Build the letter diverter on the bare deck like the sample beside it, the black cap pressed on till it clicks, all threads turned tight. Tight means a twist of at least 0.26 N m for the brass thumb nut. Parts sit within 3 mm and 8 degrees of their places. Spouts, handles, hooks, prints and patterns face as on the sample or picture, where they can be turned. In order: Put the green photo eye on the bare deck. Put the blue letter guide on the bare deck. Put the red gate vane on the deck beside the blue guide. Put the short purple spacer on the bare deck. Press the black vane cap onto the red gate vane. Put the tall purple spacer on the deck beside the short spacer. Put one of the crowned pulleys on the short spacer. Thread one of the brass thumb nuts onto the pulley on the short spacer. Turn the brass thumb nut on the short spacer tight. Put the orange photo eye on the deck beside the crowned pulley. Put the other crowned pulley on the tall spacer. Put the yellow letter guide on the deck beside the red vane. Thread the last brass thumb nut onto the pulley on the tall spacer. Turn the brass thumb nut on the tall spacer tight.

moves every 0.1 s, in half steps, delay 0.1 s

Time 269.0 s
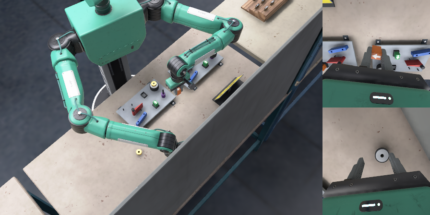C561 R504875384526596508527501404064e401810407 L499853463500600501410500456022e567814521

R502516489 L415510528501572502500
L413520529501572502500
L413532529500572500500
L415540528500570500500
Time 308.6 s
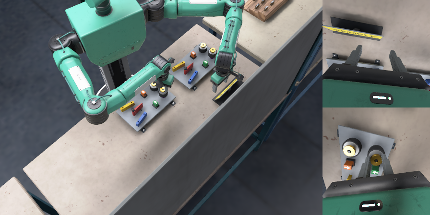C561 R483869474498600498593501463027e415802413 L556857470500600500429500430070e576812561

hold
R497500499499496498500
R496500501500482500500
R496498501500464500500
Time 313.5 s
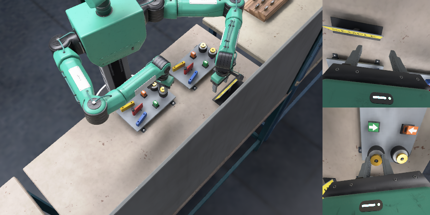C561 R483869474498600499436500577027e415803413 L556857470500600500429500430070e576813561

R498498501498618497500
R498498501498616497500
R498498501497618495500
R498498501496618498500
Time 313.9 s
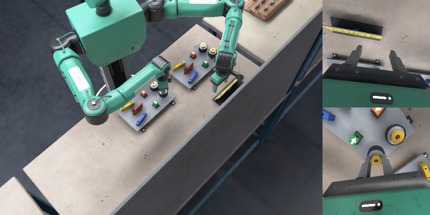C561 R483869474499600499520501598027e415803413 L556857470500600500429500430070e576813561

R498498501498618497500
R498498501498616497500
R498498501499616498500
R498498501499618498500
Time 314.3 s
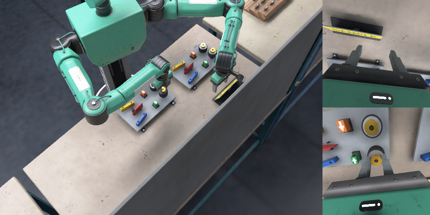C561 R483869474499600499583501556027e415803413 L556857470500600500429500430070e576813561

R498498501499618498500
R498498501499616498500
R497498499498610497500
R497498499498568497500
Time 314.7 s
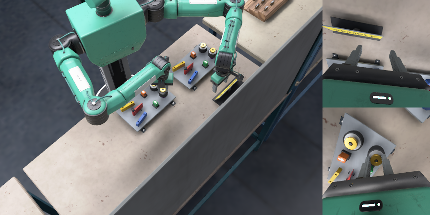C561 R483869474499600499595501467027e415803413 L556858471500600500429500430070e576813561

R497498499499524498500
hold
hold
R498498501499500498510
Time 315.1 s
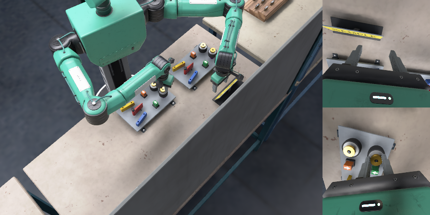C561 R483869474499600499593501463027e415803413 L556857471500600500429500430070e576813561

hold
hold
hold
R496500501500496500500
R496500501500482500500
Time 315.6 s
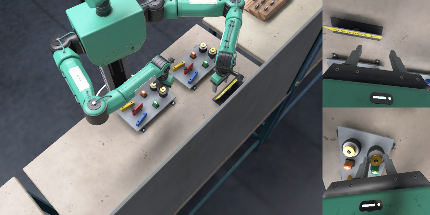C561 R483869474499600498593500463037e415803413 L556857470500600500429500430070e576813561

R498498501500464500500
R498498501500430500500e500492500
R498498501500400500500
R496498501499386503500
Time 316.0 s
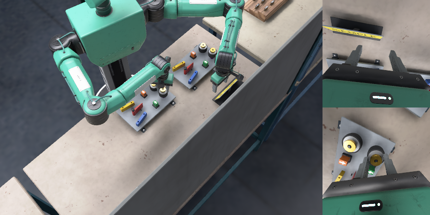C561 R484869474500600498600501503037e415802413 L556857470500600500429500430070e576812561

R496498501499382503500
R497498499500384500500
R497498499500384500500
R498498501499382503500
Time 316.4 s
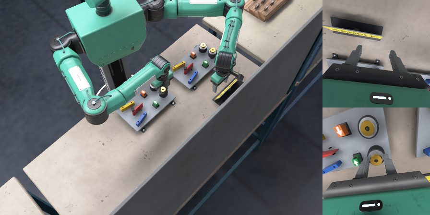C561 R483869474500600498561502579037e415803413 L556858470500600500429500430070e576812561

R498498501499382503500
R497500502501384502500
R496500501501382502500
R497498499500384500500
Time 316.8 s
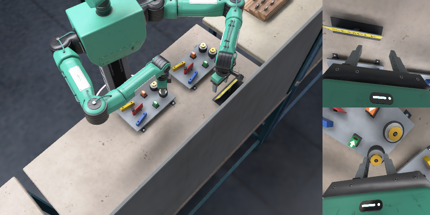C561 R483869474499600498465501594037e415803413 L556857471500600500429500430070e576812561

R498498501500384500500
R497498502499384503500e504494502
R498498501499384503500
R498498501501382502500
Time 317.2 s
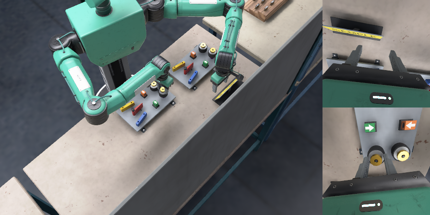C561 R483869474499600498405500532037e415802413 L556857470500600500429500430070e576812561

R496500501501382502500
R497498499500384500500
R498498501500384500500
R497498502499382503500
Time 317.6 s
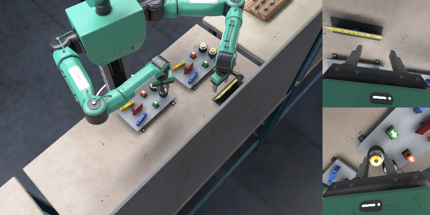C561 R483869474500600498410499456037e415802413 L556858470500600500429500430070e576812561

R497498502499384503500
R497498499499384503500
R497498499501384502500
R497498499501384502500
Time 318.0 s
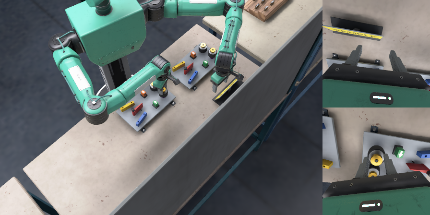C561 R483869474499600498478498403037e415802413 L556857471500600500429500430070e576812561

R498498501500390500500
R498500501498432501500
R497500502498478501487
hold
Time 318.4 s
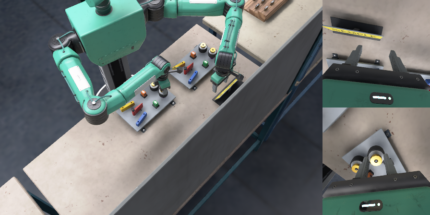C561 R483869474499600498540499408037e415802413 L556857470500600500429500430070e576812561

hold
hold
R497498499500502500500
R497498499499516498496
R497498499501536497500
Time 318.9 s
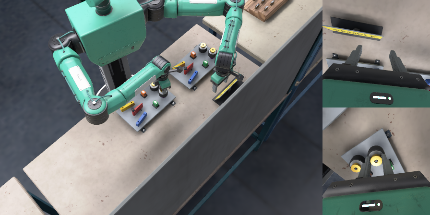C561 R483869474499600498538499407027e415802413 L556857471500600500429500430070e576812561

R497498499501570497500
R497498499499602498500
R497498502501614497500e501494502
R497498502499616496500
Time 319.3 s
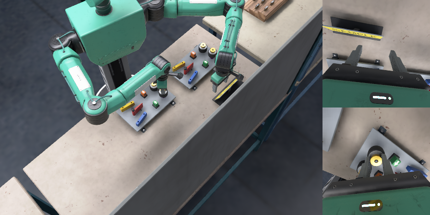C561 R483869474499600499467498406027e415802413 L556858470500600500429500430070e576812561

R497498502498616497500
R497498502499616498500
R497498502501616497500
R497498502499618496500
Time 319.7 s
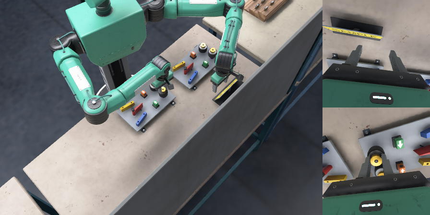C561 R483869474499600498411498455027e415802413 L556857470500600500429500430070e576812561

R498498501498618497500
R498498501499618496500
R498498501499616496500
R498498501499616496500
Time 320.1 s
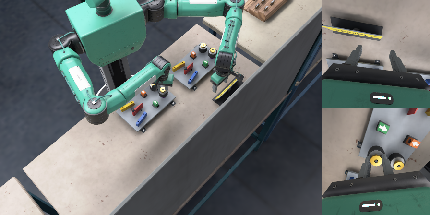C561 R483869474498600499414499551027e415802413 L556857470500600500429500430070e576812561

R498498501499616496500
R498498501498618497500
R498498501498616497500
R498498501498618497500
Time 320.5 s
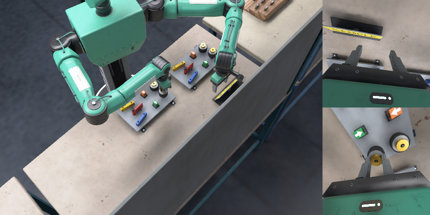C561 R483869474498600499475500597027e415803413 L556857470500600500429500430070e576812561

R498498501498618497500
R498498501496618498500
R498498501496618498500
R498498501498616497500
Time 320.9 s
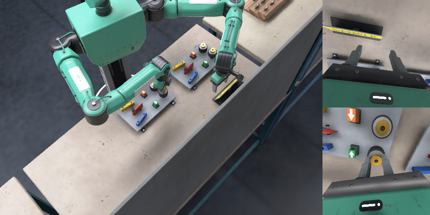C561 R483869474499600499559501580027e415804413 L556857470500600500429500430070e576812561

R498498501498618497500
R497498499499616498500
R497498499499618498500e500494500
R497498499499608498500
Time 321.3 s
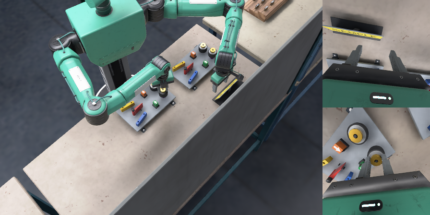C561 R483869474499600499600501504027e415803413 L556858471500600500429500430070e576812561

R497498499499568498500
hold
hold
hold
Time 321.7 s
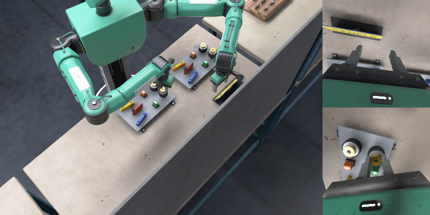C561 R483869474498600499593501463027e415803413 L556857471500600500429500430070e576813561

R497498499499500498510
hold
hold
hold
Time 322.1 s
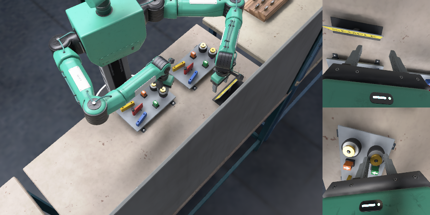C561 R483869474499600499593501463037e415803413 L556857470500600500429500430070e576812561

R498498501499492498500
R498498501499476498500
R497498502500446500500
R497498502501412502500
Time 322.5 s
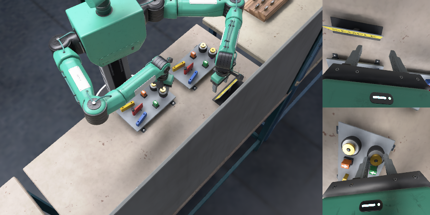C561 R483869474499600498599500484037e415803413 L556857470500600500429500430070e576813561

R498498501499390503500
R497498499498382501500
R496498501500382500500
R497498502501384502500
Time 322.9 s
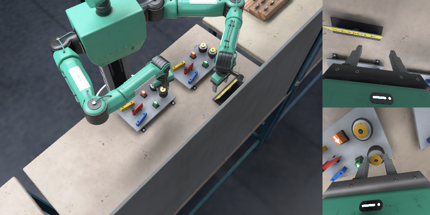C561 R483869474499600498577502564037e415803413 L556858471500600500429500430070e576813561

R498500501499382503500
R498500501499384503500
R498498501501382502500
R498498501501382502500e500494500
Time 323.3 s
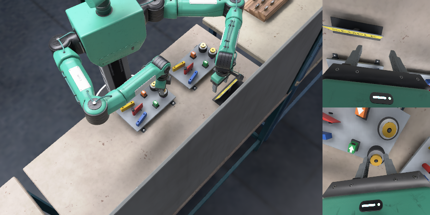C561 R484869474499600498487502599037e415803413 L556857471500600500429500430070e576813561

R496498501500382500500
R496498501500384500500
R497498499501384502500
R498498501499382503500
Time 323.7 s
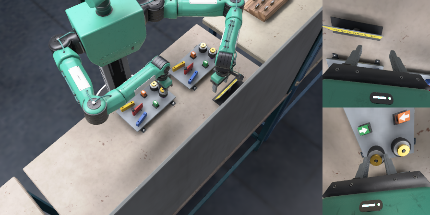C561 R483869474499600498421500562037e415802413 L556857471500600500429500430070e576812561

R498498501499382503500
R498498501501384502500
R496498501501382502500
R496498501500382500500
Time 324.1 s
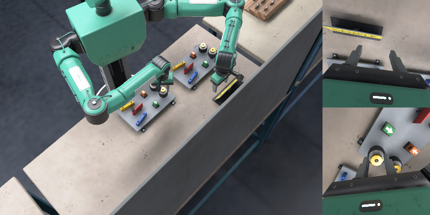C561 R483869474499600498406499467037e415803413 L556857470500600500429500430070e576812561

R498498501500384500500
R498500501499382503500
R498500501499382503500
R496498501499384503500e500492500
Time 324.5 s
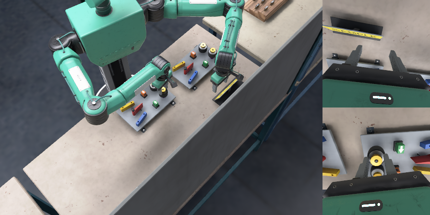C561 R484869474499600498457498410037e415803413 L556857470500600500429500430070e576812561

R496498501500384500500
R498498501500384500500
R498498501499410503500
R498498501498456501500
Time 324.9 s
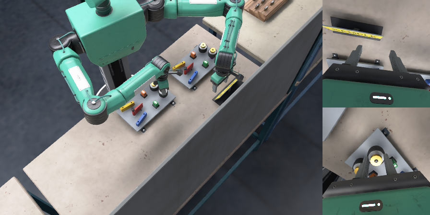C561 R483869474499600498535499406037e415802413 L556857470500600500429500430070e576812561

R498498501500488500485
hold
hold
hold
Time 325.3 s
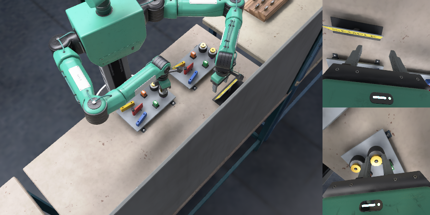C561 R484869474499600498540499408027e415802413 L556857471500600500429500430070e576812561

R496498501500508500500
R496498501500520500494
R496498501499548498500
R496498501499586498500
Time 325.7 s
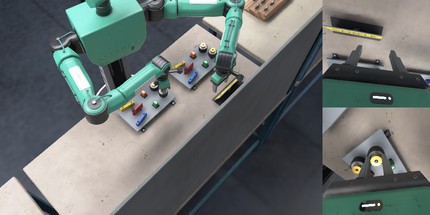C561 R484869474499600498523498403027e415802413 L556858470500600500429500430070e576812561

R496498501501610497500
R496498501499618496500
R496498501498618497500
R497498502499618498500
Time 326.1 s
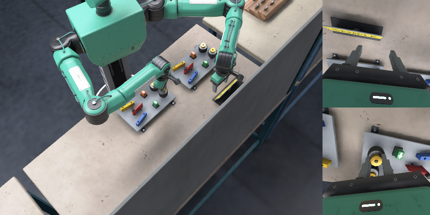C561 R483869474499600498432498426027e415803413 L556857470500600500429500430070e576812561

R497498502499616498500
R497498502498616497500
R497498502498616497500
R497498502499614496500
